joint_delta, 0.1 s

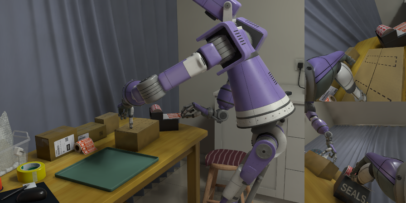R joints 48 59 -103 78 68 80 -8, 384 -256 78, 78 47 -42, 36 22 91, 0, tips 15 43 124, 24 53 126, 6 54 125, -10 42 56. L joints 77 37 -80 86 55 -33 14, 565 62 115, 11 -10 -99, -74 65 -15, 96, tips 15 11 123, 24 -105 124, 6 -107 125, -10 -40 66. Torso joints 483. Base. Camera -400 1697 682, 43 -87 -24, -90 -44 -3

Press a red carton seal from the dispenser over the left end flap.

R511544506567496477484501t501512495i498492497m500494497r500500500 L495500501497495510500500t500496501i500499500m500501500r500500500 B500500500
